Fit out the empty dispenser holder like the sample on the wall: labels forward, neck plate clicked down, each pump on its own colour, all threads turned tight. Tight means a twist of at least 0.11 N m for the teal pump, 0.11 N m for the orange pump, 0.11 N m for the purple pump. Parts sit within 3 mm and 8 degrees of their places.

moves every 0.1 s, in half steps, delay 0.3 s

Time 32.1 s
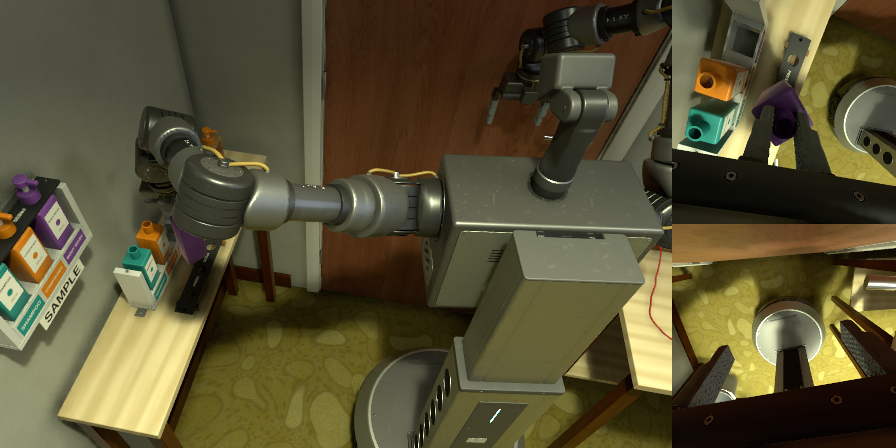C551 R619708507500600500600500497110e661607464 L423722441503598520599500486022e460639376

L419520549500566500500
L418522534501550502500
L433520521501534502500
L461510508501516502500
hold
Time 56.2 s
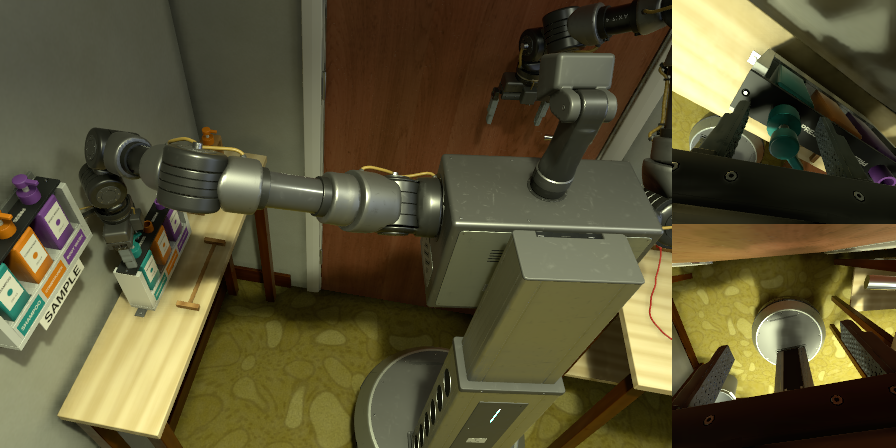C551 R619708507500600500600500497110e661607464 L394738423500600500479500598068e448649395

L500500500500500500460
L500500500500500500464
hold
hold
L500500500500508500500
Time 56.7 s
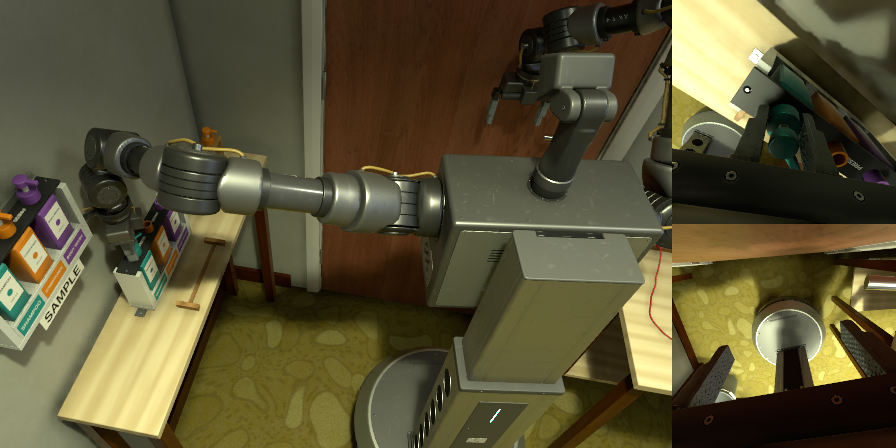C551 R619708507500600500600500497110e661607464 L394738423500600500475500597031e448650394

L500500500500546500500
L500500500500586500500
L502500499500606500500
L502500499500610500500e510468520
L500500500500610500500
L500500500500610500500
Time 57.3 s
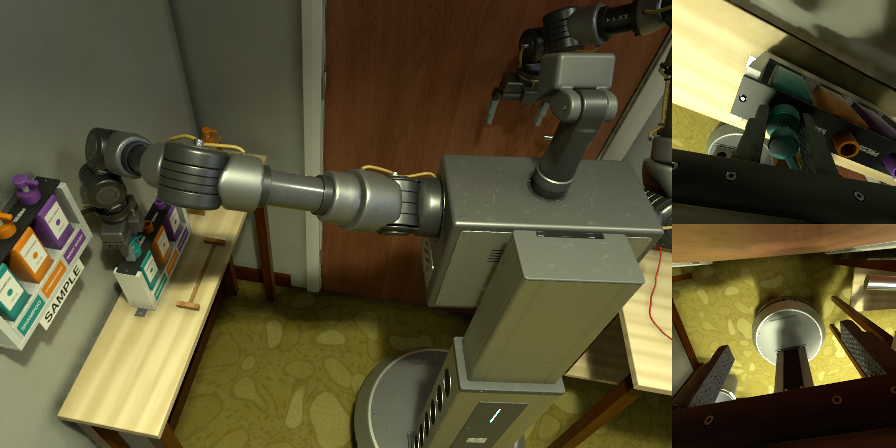C551 R619708507500600500600500497110e661607464 L394738423500600500507500600031e448648396

L502500499500612500500
L499500498500612500500
L499500498498610501500
L500500500498604501500
L501500497498574501500
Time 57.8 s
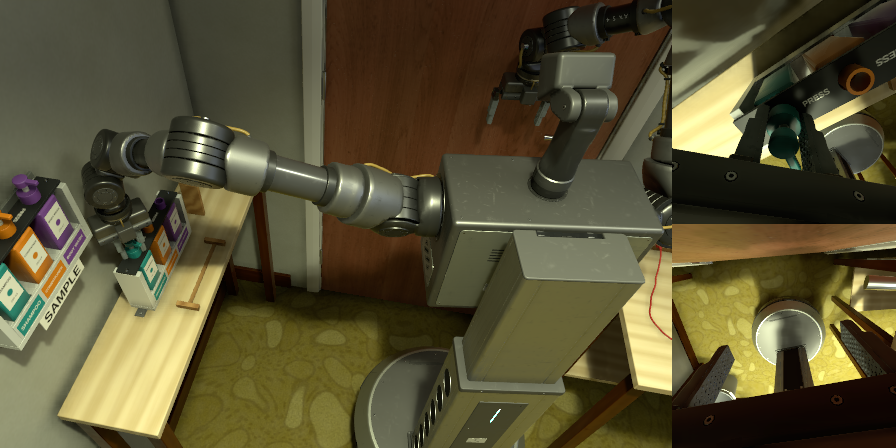C551 R619709507500600500600500497110e661607464 L394738424500600500588500547031e450641401

L499500498500536500537
L499500498500514500500
hold
hold
hold
